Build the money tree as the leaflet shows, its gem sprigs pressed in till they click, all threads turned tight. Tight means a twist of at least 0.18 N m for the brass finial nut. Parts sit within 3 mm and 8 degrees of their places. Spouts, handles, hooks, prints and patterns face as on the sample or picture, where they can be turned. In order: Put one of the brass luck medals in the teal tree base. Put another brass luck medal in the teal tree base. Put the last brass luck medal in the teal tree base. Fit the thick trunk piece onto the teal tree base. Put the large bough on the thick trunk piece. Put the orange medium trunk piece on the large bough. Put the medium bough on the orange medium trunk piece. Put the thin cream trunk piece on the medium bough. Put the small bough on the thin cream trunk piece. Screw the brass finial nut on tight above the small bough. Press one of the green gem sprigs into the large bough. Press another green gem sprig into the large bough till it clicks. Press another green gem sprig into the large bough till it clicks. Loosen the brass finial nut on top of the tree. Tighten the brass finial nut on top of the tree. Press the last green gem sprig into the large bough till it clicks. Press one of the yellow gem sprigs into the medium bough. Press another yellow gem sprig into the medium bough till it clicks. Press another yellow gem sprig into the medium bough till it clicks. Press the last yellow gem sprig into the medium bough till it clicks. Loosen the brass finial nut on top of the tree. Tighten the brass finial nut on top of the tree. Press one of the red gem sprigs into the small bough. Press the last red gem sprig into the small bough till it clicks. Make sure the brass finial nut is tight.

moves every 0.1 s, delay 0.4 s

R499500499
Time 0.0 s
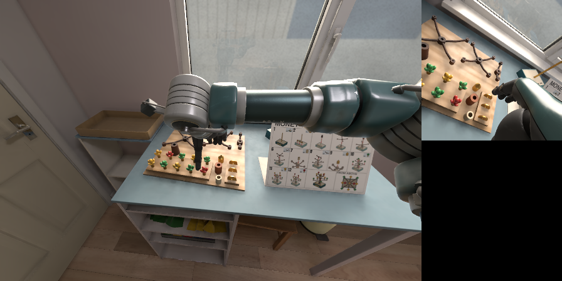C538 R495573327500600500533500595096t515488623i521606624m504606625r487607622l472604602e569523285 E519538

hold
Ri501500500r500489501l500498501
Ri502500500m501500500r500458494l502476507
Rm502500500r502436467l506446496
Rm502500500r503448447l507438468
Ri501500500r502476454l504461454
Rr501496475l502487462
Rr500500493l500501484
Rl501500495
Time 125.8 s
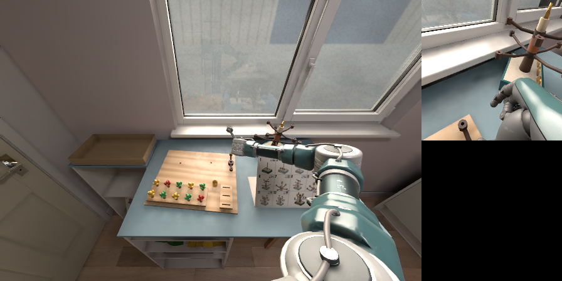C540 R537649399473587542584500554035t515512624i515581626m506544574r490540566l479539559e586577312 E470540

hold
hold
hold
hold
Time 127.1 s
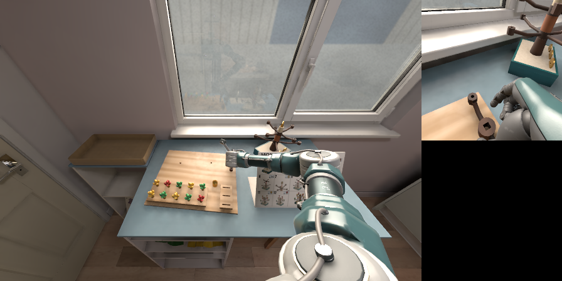C540 R531663397472587541583500556035t515512624i515581626m506544574r490540566l479539559e580585314 E470540

R499513499t500504500i500495500
R500511498t500504500i500495500
R500508498t500504500i500494500
R500505498t500505500i500494500
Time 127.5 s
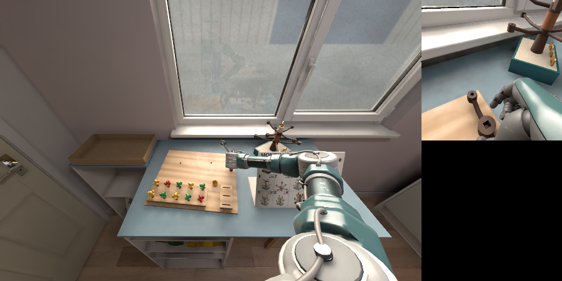C540 R531665397472587541583500556030t515515625i515578626m506544574r490540566l479539559e579586314 E470540

R500502499t500505500i500494500
Rt500505500i500494500
Rt500505500i500494500
Rt500504499i500495499
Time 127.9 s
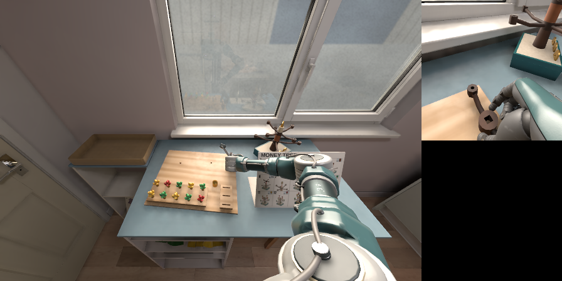C540 R531670397472586542583499556023t515520625i515572626m506543574r490540566l479539559e578589314 E470540

Rt501509498i501490497m500500497r500500498l500500498
R499498498t501515496i502485495r500500497
R499490498t502518495i503483494m500500497l501500497
R500481499t502519495i503483495m500500497r500500497
R500473499500501500500t502520495i503481495m500500497r500500497l501501498
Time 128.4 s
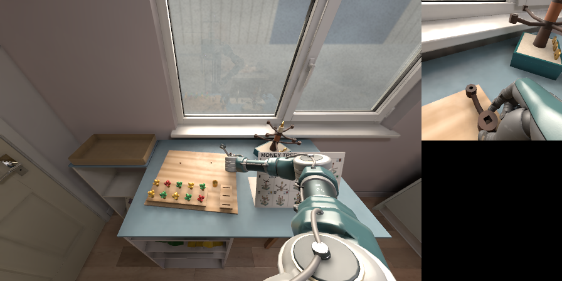C540 R531671397472586542583499556017t515523625i515568626m506543574r490540566l479539559e577590314 E470540

R501467499500503500500m500500497l501500498
R507459502500507500500i502481494m500500497r500500497l500500498e508482501
R514453504500511500500e508481501
R521452506500513500500m500500497r500500497l500500498e509482499
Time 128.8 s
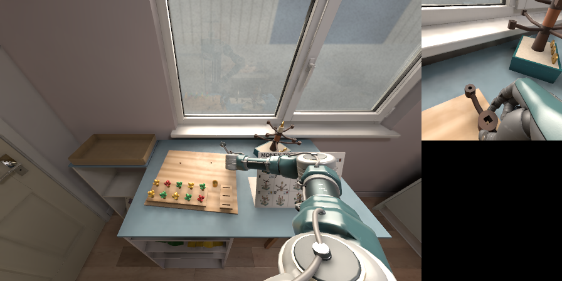C540 R531665397472586542583499556016t515524624i516567625m506544570r490540562l479539556e579588314 E470540

R526455507500513500500e509484498
R530458509500514500500m500500497r499501498l500501498e507487498
R533461510500514500500e505488499
R537463511500515499500e504489499
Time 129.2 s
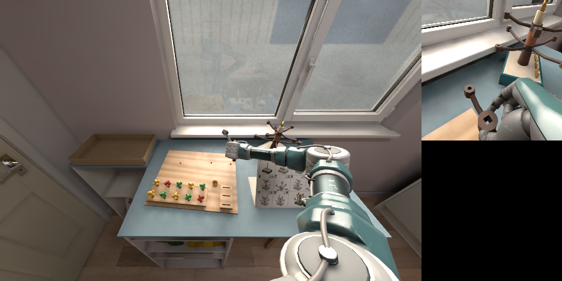C540 R534650399476586545588500548016t515524624i516567626m506544567r491540559l479540554e583581314 E470540

R538465512501515499500t503519495m500501499r500501499l500501499e502489501
R539467512501515500500e500493502
R540468512500515500500e498494503
R541471512500515500500r500502499
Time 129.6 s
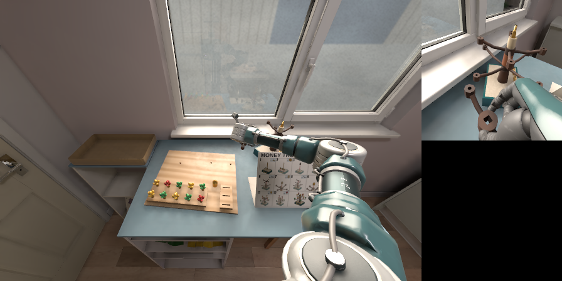C540 R548632403486587548596500529016t515524624i516567626m506544564r490541557l479540552e586574313 E470540

R541471513501515499500
R541471513501515499500
R541472513500514499500
R540475512500513500500
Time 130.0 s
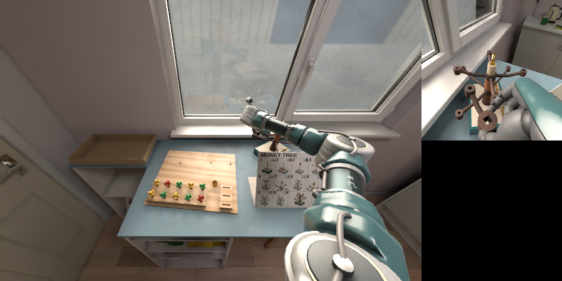C540 R568616409498587550600500504016t515524624i516566626m506545563r490542556l478541551e587570313 E470540

R538479510501511500500
R534484509501509499500
R529489508501508499500
R521499505501506499500
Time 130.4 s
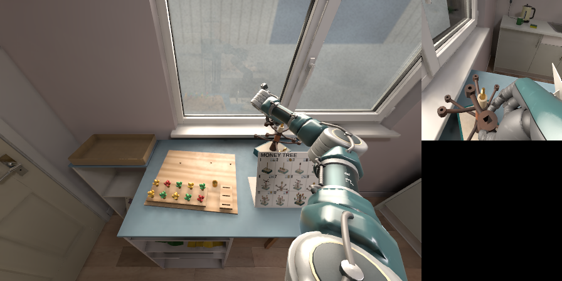C540 R587604416509587549598500482016t515524624i516566626m506545563r490543556l478541551e583568316 E470540

R512508502500504499500
R505507500
R501502498
hold
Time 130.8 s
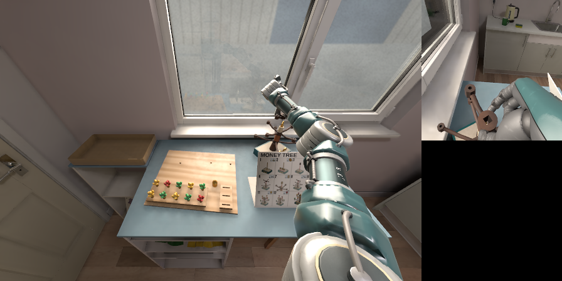C540 R600599420515587548595500470016t515524624i516566626m506545563r490543556l478541551e576566321 E470540

hold
hold
hold
R498499497
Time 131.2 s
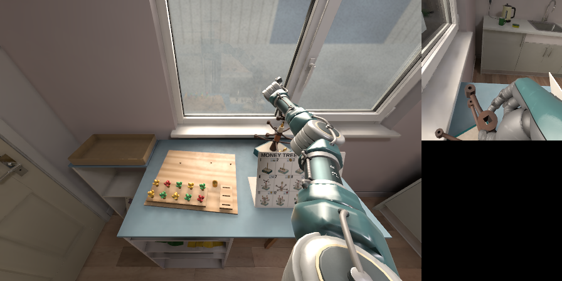C540 R604602421517587547594499467016t515524624i516566626m506545563r490543556l478541551e573566323 E470540

hold
R499499496
hold
hold
hold
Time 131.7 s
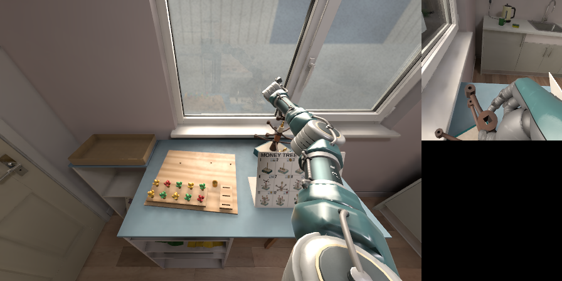C540 R603602421517587547594499467016t515524624i516566626m506545563r490543556l478541551e573566323 E470540

R500502497500502501500
R501505496500504501500
R500507496
R500508496
R500509496
